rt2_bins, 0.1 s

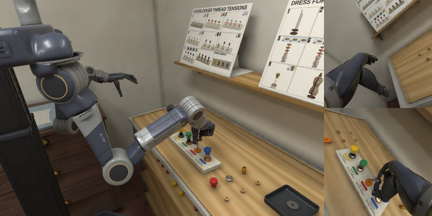R 523 -189 90, -2 8 -100, 87 50 2, 10, tips 18 29 107, 18 63 108, 7 45 63, -10 43 56, -22 42 51. L 399 351 201, 50 0 -87, -87 0 -50, 96, tips 15 12 123, 21 -106 124, 4 -106 125, -13 -107 122, -28 -104 102. Base. Camera 93 -819 589, 36 84 -41, 90 -43 -8

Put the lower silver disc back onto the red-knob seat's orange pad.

0 128 130 126 128 128 128 255 128 128 128 128 128 128 128 128 128 128 128 128 128 128 128 128 128 128 128 128 128 0 128 128 128 128 128 128 128 128 128 128 128 128 128 128 128 128 128 128
